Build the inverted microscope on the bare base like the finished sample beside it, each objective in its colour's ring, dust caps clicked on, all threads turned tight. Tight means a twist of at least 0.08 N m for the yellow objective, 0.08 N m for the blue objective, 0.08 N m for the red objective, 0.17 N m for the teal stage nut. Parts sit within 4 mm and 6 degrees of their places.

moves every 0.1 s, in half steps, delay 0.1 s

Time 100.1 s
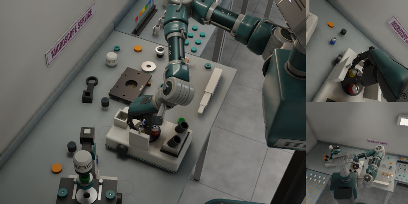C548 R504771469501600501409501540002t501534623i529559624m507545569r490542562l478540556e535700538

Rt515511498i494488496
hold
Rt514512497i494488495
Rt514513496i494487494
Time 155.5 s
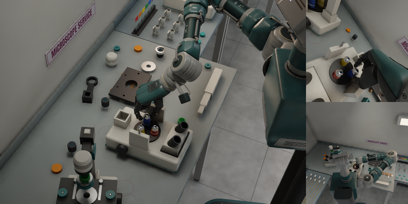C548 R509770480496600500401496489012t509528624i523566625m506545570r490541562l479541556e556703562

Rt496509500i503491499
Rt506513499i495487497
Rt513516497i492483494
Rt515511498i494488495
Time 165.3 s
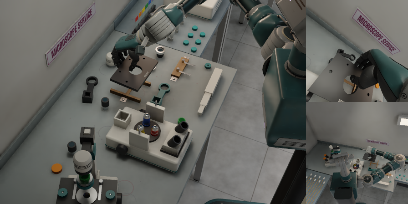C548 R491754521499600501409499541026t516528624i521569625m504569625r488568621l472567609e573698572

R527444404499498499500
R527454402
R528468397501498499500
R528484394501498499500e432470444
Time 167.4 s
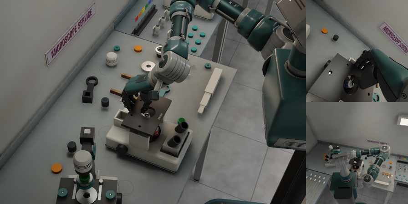C548 R501758477502600498408503538026t515528624i521568625m504569625r488568621l472567609e543693548

R503504497
R503506497
R503506497
R501508499
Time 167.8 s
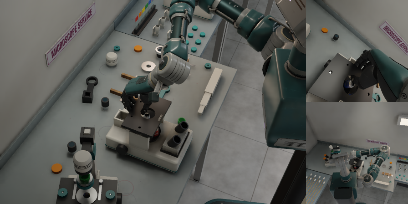C548 R501759477502600498408502538026t515528624i521568625m504569625r488568621l472567609e542693548

R501508499
R501508499
R503506497
R501506496
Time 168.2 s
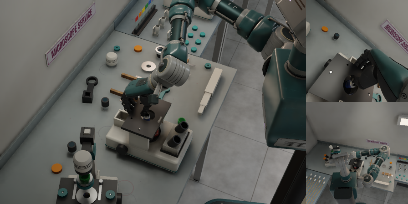C548 R501762477502600498408503538026t516528624i521568625m504569625r488568621l472567609e542695548

R503508497
R501510499
R501508499
hold
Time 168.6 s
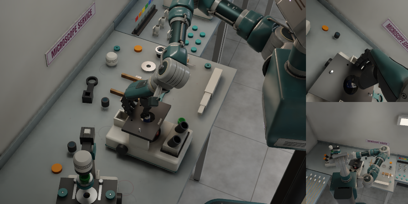C548 R501764477502600498408503538026t515528624i521568625m504569625r488568621l472567609e542696547

R501496499
hold
hold
R503498497
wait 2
Rt500524492i500485496m500493498r500498500
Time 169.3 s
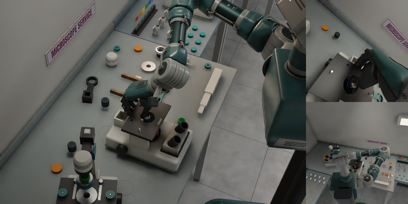C548 R501764477502600498408503538026t515528624i521568625m504569624r488568621l472567609e542696547

R501500499t500508498i500495499m500498499r500499500
Rt500499500i500501500m500501500r500501500l500501500
Rt500499500l500502500
Rt500499500i500502500m500502500r500502500l500503500
Rt500499500i500502500m500503500r500503500l500503500
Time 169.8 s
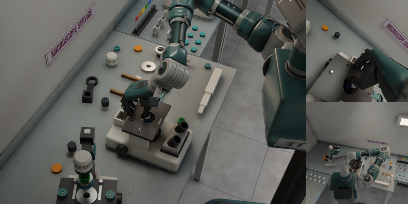C548 R501764477502600498408503538030t516525624i521570625m504570625r488570622l472568609e542697547

R503498497t500497499i500504500m500504500r500504500l500504500
R503492497t500492500i500505500m500505500r500505500l500509500
R503484497t500494500i500503500
R501472499m500501500
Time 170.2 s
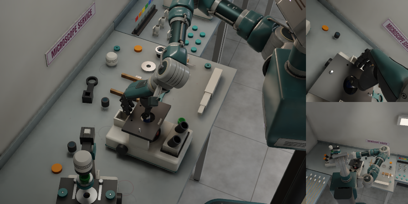C548 R501763477502600498408503538040t516520624i521575625m504575625r488575622l472576609e542696547

R501464499
R501468499
R503478497
R500488497
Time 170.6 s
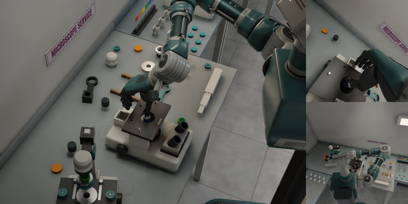C548 R501757477502600498408503538042t516518624i521575625m504575625r488576622l472578609e543694548

hold
hold
hold
R504500498t500499501i500502501
Rt499493502i499509502m500489495r500494498l501498500
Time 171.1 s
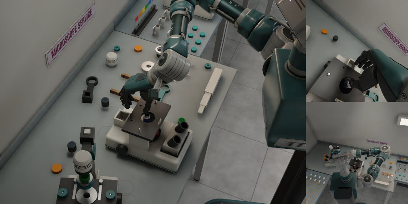C548 R500756477502600498408503538042t515518624i521575625m504575625r488576622l472578609e543693548

Rt500482502i497520501m500475480r501478487l503484497
Rt500475499i495524498m501471460r502468467l506465481
Rt500478497i495519496m502482463r502473454l506466463
Ri497510497m501494477r502488464l506481459
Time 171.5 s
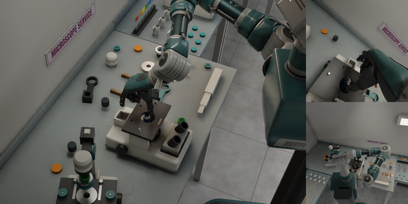C548 R501756477502600498408503538061t515496625i517599626m506546592r489546596l475548597e543693548

Ri499504499m501499489r501498480l501497475
Rl500500488
Rm500500496r500501497
R503498500t500504501i500490502l500500497
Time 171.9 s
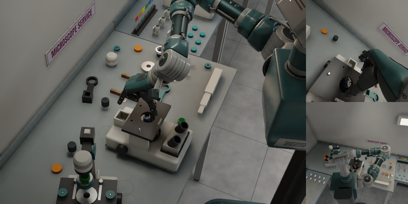C548 R501756477502600498408503538072t515488623i515606624m506543575r490540567l479539562e543693548

R509498508500502500500t500510502i500489502
R518492519500504500500t500512501i500489501
R529482536500508500500t500513500i500489500
R537470554500516500500t500510500i500489500e547484544
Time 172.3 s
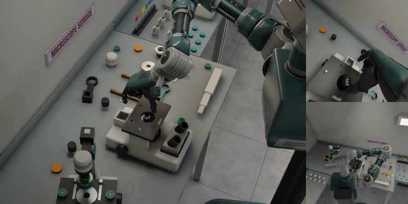C548 R503755480502600498408503540054t515499625i515592626m506543574r490541566l479539560e544693550

R542462575500524500500t500511500i500490500e562482553
R544460588500532500500t500512500i500489500
R540466595497536500500t500510500i500490500
R537474595497538500500t500509500i500495500
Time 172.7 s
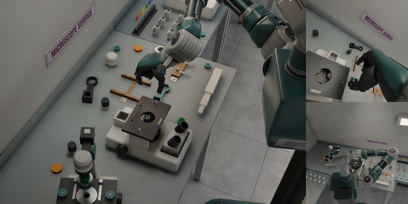C548 R511748496501600496417503556032t515513625i515578626m506543574r490541566l479539560e556690560

R537486598497540500500t500501499i500496499
R538494597497540500500t501511498i501485497m500500498r500500498l500500498e591520550
R542504595496538499500t500501500i500499500m500500501r499500500l500500499e596522544
R545510592496538499500t501508499i501494499m500501500r500500499
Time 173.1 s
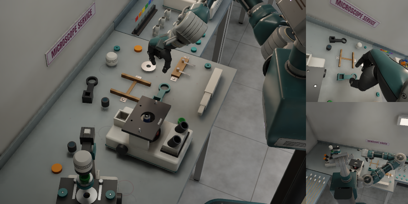C548 R519746516500600493436505576017t515522623i516566624m506543573r490541565l479539559e574694571

R549518591496540499500t499497501i499507501m500500501r500500501l500500501
R553522586499540499500
R559526583500538497500i499505501m500500501
R562528577500538497500t500499500
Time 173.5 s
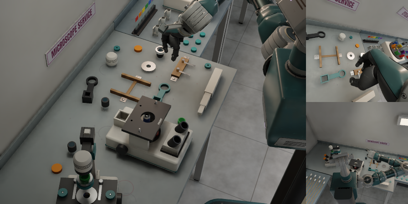C548 R529750535498599490459509591022t515521624i515573625m506543574r490540566l478539560e593700578

R564530575500538497500
R569532570503540497500
R574532564503540497500
R575534557503538497500
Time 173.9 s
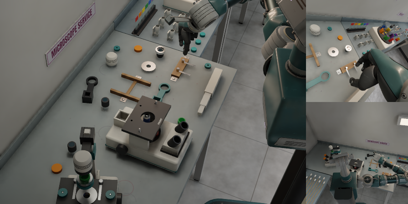C548 R542756551497600491486509599023t515521624i515573626m506543574r490540566l478539560e612708579

R575534552504538496500
R574534547505538494500e573528484
R570534539507538496500e565518484
R566538532507538496500e553498487
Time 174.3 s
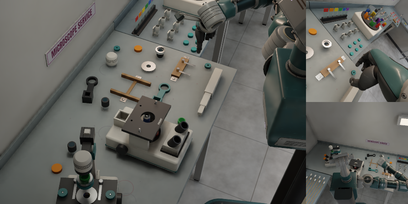C548 R558764562498600493513507599023t515521624i515573626m506543574r490540566l478539560e628713576

R560546527508538494500e534478493
R547556520508534497500e513480495
R529564510507526498500
R513562504504516498500
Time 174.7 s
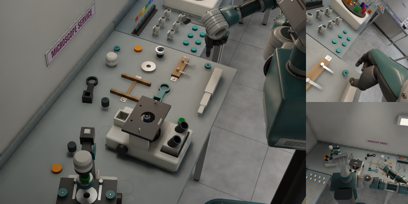C548 R569774567499600499537501593023t515521624i515573626m506543574r490540566l478539560e635711574

R506546500
R503528497
hold
R500502497
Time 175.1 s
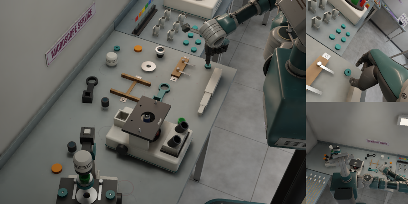C548 R571783567500600500541500591023t515521624i515573626m506543574r490540566l478539560e632710576

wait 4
R499500499
hold
hold
hold
